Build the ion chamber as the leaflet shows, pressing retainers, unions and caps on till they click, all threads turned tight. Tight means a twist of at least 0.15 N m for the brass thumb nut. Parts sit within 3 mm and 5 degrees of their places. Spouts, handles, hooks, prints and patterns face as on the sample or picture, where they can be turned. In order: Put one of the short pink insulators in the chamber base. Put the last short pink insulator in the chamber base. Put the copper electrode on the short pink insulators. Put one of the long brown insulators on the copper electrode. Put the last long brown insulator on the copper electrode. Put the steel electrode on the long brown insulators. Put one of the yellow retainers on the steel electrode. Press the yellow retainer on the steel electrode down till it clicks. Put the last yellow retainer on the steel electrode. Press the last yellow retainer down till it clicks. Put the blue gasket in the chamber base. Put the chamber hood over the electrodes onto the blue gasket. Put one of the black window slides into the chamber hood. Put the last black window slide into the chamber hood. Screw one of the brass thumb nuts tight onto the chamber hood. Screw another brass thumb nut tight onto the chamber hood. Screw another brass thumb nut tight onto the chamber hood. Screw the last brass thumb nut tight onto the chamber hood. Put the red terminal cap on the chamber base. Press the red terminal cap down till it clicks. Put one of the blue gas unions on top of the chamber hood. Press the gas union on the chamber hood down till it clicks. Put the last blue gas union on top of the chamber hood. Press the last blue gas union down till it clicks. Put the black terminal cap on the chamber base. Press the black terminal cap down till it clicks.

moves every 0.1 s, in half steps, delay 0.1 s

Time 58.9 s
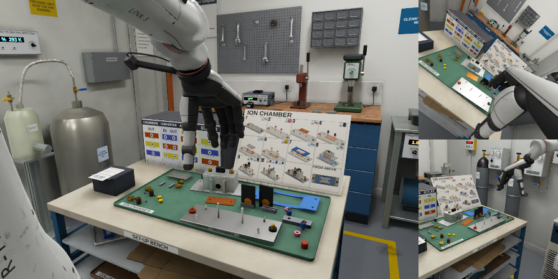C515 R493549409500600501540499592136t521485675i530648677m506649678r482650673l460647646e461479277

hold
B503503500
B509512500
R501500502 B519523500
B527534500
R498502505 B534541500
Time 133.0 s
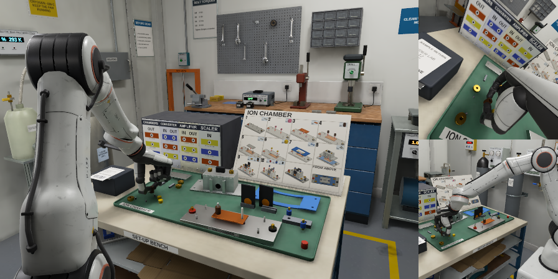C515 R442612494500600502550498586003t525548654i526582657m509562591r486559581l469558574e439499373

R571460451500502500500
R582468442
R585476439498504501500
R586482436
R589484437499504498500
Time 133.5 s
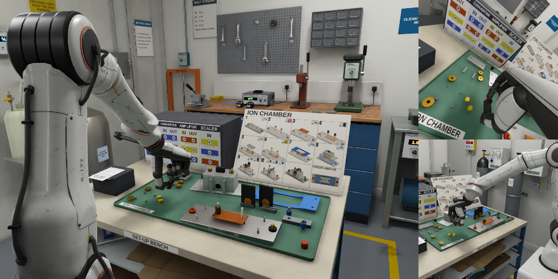C515 R462603480500600502552499585003t525548654i526582657m509563589r485560580l469559573e443494358

R589486437
R587486438
R587486438497504499500
R587486438
R589486437499504498500
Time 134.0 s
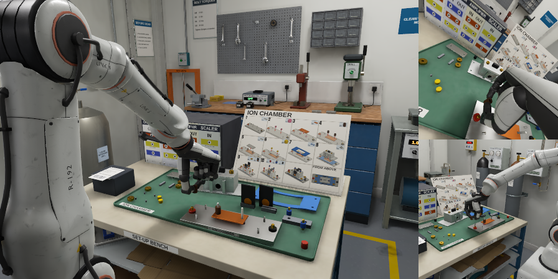C515 R486600464500600502554499584003t525548654i526582657m509563589r485560580l469559573e445491344

R587488438
R587488438499502498500
R587490438497504499500
R580492443
R566498455
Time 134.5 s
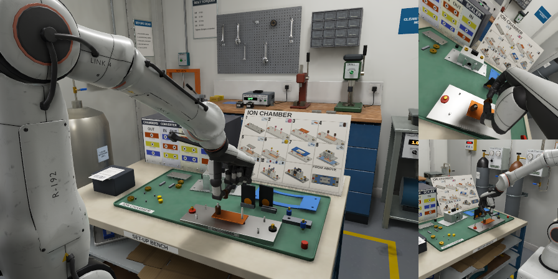C515 R509597447500600502557499582003t525548654i526582657m509563589r485560580l469559573e444491337

R551504466499502498500
R531510476
R516510487
R508508494
R503504497
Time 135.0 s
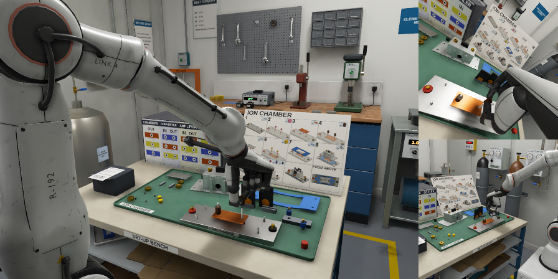C515 R519599440500600502557498582003t525548654i526582657m509563589r485560580l469559573e445491338

hold
hold
hold
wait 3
R498500501
hold
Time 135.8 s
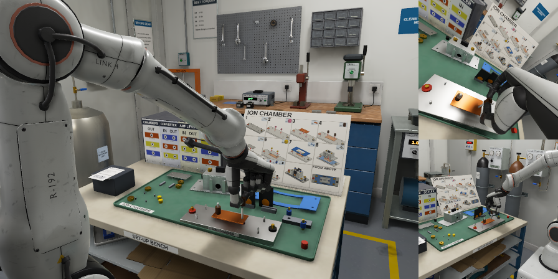C515 R519599440501600501557498582003t525548654i526582657m509563589r485560580l469559573e445491338

hold
hold
R499500498
R497504499
R497506499
R497508497
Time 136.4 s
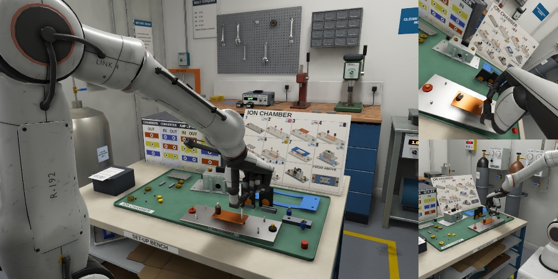C515 R519600440501600501557499582003t525548654i526582657m509563589r485560580l469559573e445491338

R497508497
R497508499
R500506500
R502508499
R501508497
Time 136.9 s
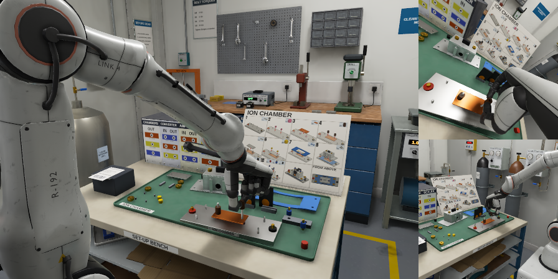C515 R518602440501600501557498582003t524548654i526582657m509563589r485560580l469559573e445491339

R499508498
hold
R499502498
R499500498
hold
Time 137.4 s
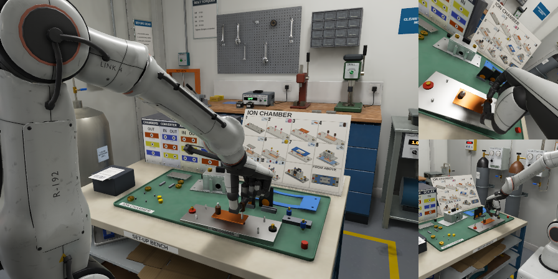C515 R518604440501600501557498582003t524548654i526582657m509563589r485560580l469559573e446491339

hold
R500518500
R499534498
R499532498t501504499i501495498m500501500r500501499
R499518498i500496498
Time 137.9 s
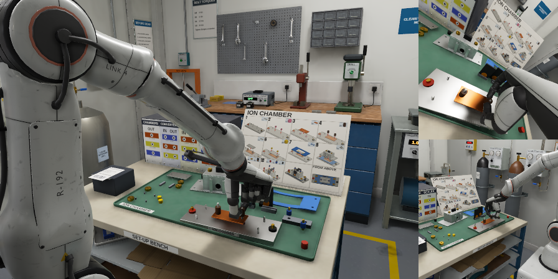C515 R518609440501600501557499582003t524549654i526582657m509563589r485560580l469559573e448491341

R499510498t500501500i500499500m500500501r500501500
R500506500t500499500i500501500m500499500r500499500
Rt500498500i500502500
Rt500498500i500502500
Rt500497500i500503500
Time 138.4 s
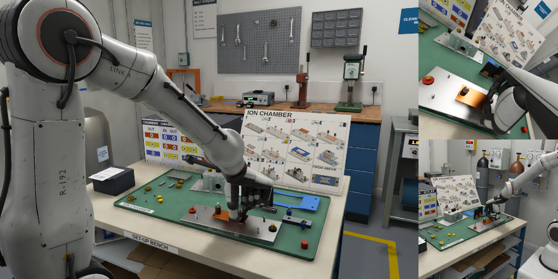C515 R519611440501600501557499582005t524547654i526584657m509563589r486560580l469559572e449491343

R499498498t500497500i500505500m500500503r500500502l500499502
Rt500499500i499504500m500499508r500499502
R499496498m500499512r500498508l501497507
R500486500t500495500i499506499m500499510r500499506l501499504
R497472503t499488502i498511499m500500507r500499504l501498507
